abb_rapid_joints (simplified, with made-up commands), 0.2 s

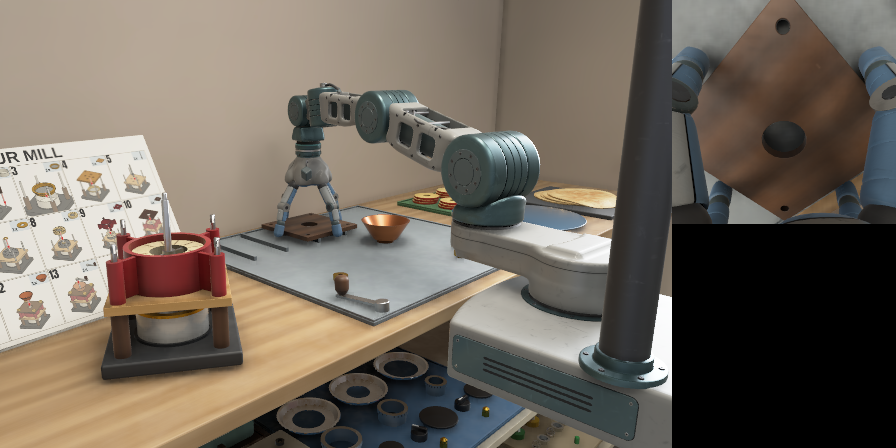R joints 6 6 69 30 0 82 -12, 758 -127 31, -1 0 -100, 100 -1 -1, 160, tips 0 -92 157, 93 0 157, 0 93 157, -93 0 157. Torso joints 587. Base. Camera -265 817 397, 68 -69 -26, -71 -70 0
MoveAbsJ [5.7,6.0,68.7,30.0,0.3,81.7,-11.5], v10, fine, tool0;
g_MoveTo 160.4;
Set_thumb [0.0,-92.5,157.3];
Set_index [92.7,0.0,157.3];
Set_middle [0.0,92.8,157.2];
Set_ring [-92.9,0.0,157.4];
Set_torso [586.7];
Set_base [0.0,0.0,0.0];

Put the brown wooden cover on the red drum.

MoveAbsJ [5.5,6.2,68.4,30.6,0.3,81.1,-11.5], v20, fine, tool0;
Set_thumb [0.0,-92.9,156.9];
Set_index [92.6,0.0,157.4];
Set_middle [0.0,92.7,157.3];
Set_ring [-92.8,0.0,157.4];
